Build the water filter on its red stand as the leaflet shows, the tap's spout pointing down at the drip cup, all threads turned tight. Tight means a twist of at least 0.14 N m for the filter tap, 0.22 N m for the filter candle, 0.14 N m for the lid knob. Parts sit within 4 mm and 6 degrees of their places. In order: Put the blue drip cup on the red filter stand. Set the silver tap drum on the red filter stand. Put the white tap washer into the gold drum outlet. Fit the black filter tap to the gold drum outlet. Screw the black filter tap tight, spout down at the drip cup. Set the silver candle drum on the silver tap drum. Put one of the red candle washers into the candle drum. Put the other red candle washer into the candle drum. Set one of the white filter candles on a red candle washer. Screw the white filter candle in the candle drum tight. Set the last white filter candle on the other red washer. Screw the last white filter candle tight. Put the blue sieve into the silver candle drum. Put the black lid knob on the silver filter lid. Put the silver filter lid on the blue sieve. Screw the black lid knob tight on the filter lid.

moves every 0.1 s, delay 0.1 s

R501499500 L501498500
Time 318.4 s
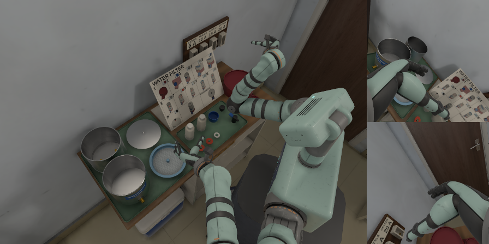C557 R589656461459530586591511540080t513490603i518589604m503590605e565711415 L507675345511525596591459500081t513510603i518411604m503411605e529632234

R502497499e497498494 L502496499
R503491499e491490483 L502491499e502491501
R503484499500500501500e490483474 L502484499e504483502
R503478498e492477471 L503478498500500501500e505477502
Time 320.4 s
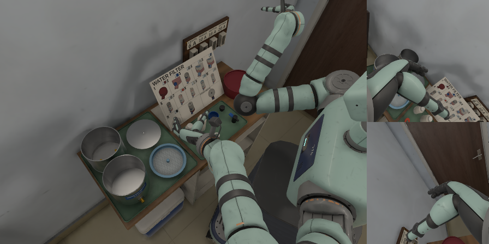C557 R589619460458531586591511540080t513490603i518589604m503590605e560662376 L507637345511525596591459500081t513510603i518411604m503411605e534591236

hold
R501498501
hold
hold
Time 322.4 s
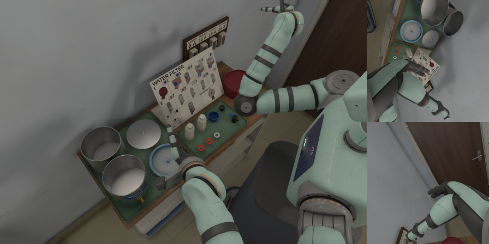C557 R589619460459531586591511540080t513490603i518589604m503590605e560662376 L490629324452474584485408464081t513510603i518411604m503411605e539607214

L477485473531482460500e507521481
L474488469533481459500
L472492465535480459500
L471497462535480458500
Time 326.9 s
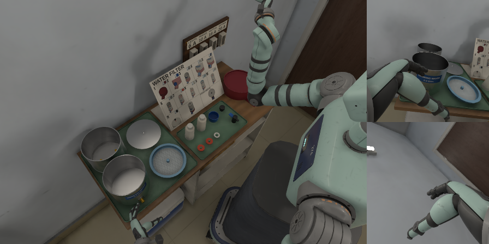C557 R561599461437478574577468556080t513493604i518586605m503586605e587689409 L470716294538557573589500454081t513510603i518411604m503410605e542691223

R463518493508486491500
R464524491507485490500 L501498500
R466529491505486489500e527516503
R469534492503486490500e527515503
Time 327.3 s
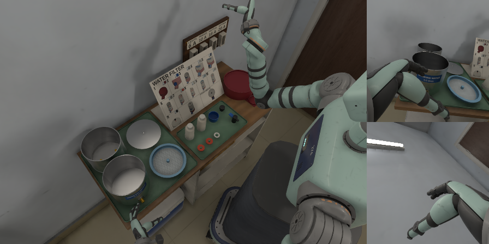C557 R543610457420482557558451565080t513493604i518586605m503586605e597696410 L470716293538557573589500454081t513510603i518411604m503410605e542691223

R473538493501486490500e526515500
R476540493500487490500e524514499
R478541493499488490500e524511500
R481544493497489489500e524510500
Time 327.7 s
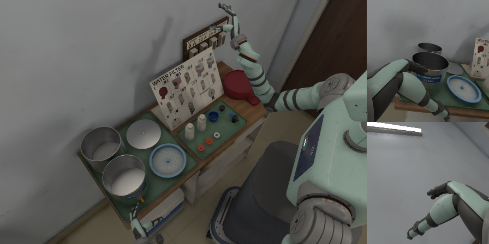C557 R531629453409495540536444574080t513493604i518586605m503586605e608702410 L471716294538557573589500454081t513510603i518411604m503410605e542691223

R486545493496490489500e524509499
R490546493496490490500e525509498
R493547493495491491500e525508498
R495547493494492490500
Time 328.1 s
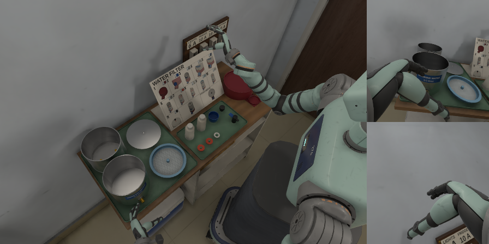C557 R525651449404512527516445582080t513493604i518586605m503586605e619707409 L470716293538557573589500454081t513510603i518411604m503410605e542691223

R496547493494492490500
R499548493494492490500e525504500
R504548493493493490500e527503501
R508548494492494490500e526502499
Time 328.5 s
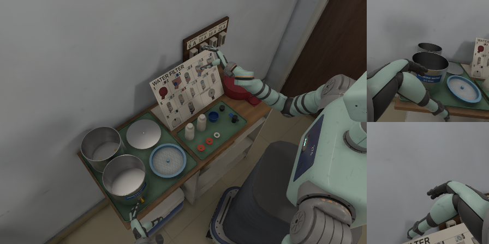C557 R524673445405528514498452587080t513493604i518586605m503586605e630709408 L470716294538557573589500454081t513510603i518411604m503410605e542691223

R510547493492495491500e525502497
R512547493492495491500e525501498
R512548493491495490500e523499499
R514546493491496490500e522498499
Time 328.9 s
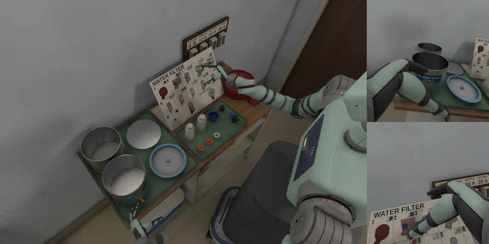C557 R529696441410543502485464592080t513493604i518586605m503586605e641710407 L471716294538557573589500454081t513510603i518411604m503410605e542691223

R518544492492497490500e523498499
R522544492491497490500e525497498
R525542492491498491500e525496498
R526541492491499491500
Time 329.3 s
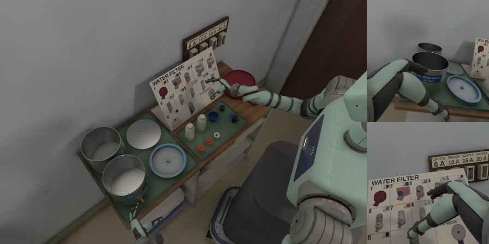C557 R538716438417555492477479595080t513493604i518586605m503586605e652708405 L470716294538557573589500454081t513510603i518411604m503410605e542690223

R527541492491499490500
R525537492492498491500
R521532493493498493500
R518526495494499494500
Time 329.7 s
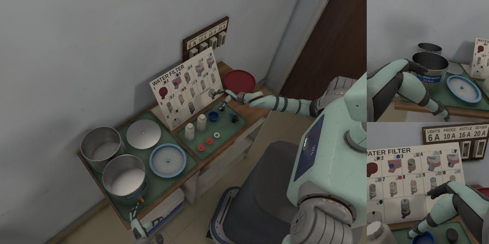C557 R549734434425564483474494596080t513493604i518586605m503586605e660707404 L471716294538557573589500454081t513510603i518411604m503410605e542691223

R515520496495500495500e509495503
R509512498497500496500
R504504499
hold
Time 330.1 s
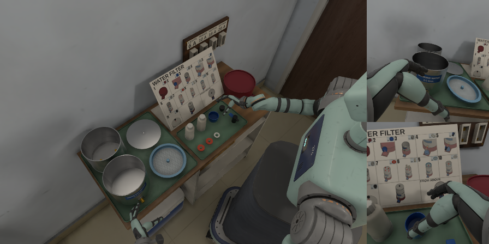C557 R553740433428567480473500596080t513493604i518586605m503586605e663705405 L471716294538557573589500454081t513510603i518411604m503410605e542691223

hold
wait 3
R501497500 L502497500
hold
hold
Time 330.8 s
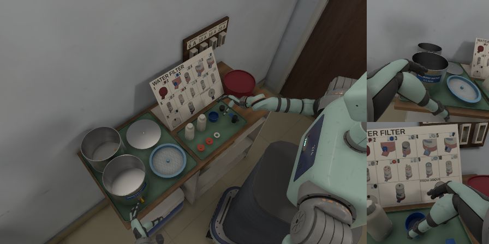C557 R553740433428567480473500596080t513493604i518586605m503586605e663705405 L471716294538557573589500454081t513510603i518411604m503410605e542690222

R496508499
R491518498
R488524498
R488527498
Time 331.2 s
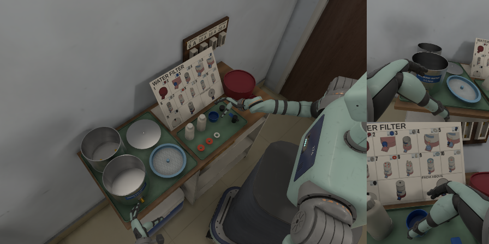C557 R549747432428567480473500596080t513493604i518586605m503586605e658708402 L471716294538557573589500454081t513510603i518411604m503410605e542690222

R490525498
R493521498
R496516499
R498511499
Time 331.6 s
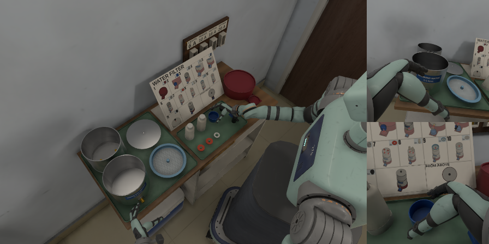C557 R545757431428567480473500596080t513493604i518586605m503586605e652711399 L471716294538557573589500454081t513510603i518411604m503410605e542690222

R500505499
L501498500
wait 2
R501499501500499500500t500505500i500497500m500495500
hold
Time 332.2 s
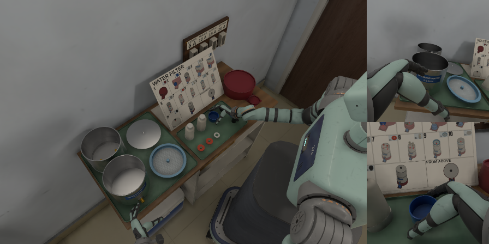C557 R545759431429567480473500596080t513493604i518586605m503586605e652712398 L471716293538557573589500454081t513510603i518411604m503410605e542690222

Rt500504500i500497500m500495500
Ri500496500m500495500
Rt500501500i500496500m500495500
Rt500501499i500496500m500495500
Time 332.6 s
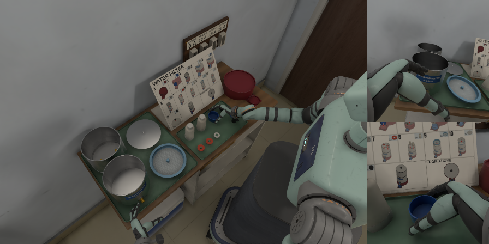C557 R545759431429567479472500596069t513498605i518580606m504579605e652712399 L471716294538557573589500454081t513510603i518411604m503410605e542690222

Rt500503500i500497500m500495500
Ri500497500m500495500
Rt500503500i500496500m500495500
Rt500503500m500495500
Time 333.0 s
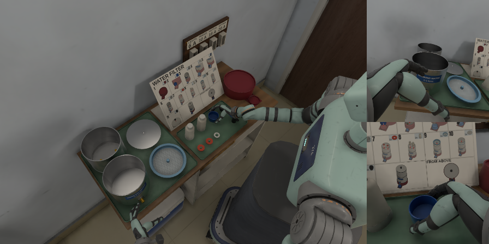C557 R545759431429567479472500596061t513501605i518576606m504573605e652712399 L471716293538557573589500454081t513510603i518411604m503410605e542690222

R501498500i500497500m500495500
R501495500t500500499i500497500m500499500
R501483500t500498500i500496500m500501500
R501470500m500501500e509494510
